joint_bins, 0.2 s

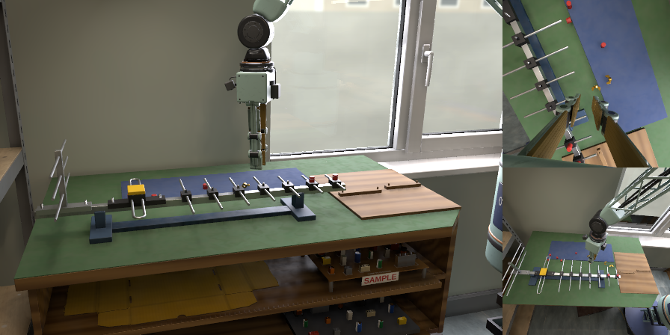R joints 25 42 106 1 33 4, 711 -313 924, -2 2 -100, -49 -87 -1, 32. Torso joints 157. Base. Camera 1046 933 1293, -23 -93 -29, -97 24 0

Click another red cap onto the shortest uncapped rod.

131 140 104 128 140 126 46 128 128 128 128
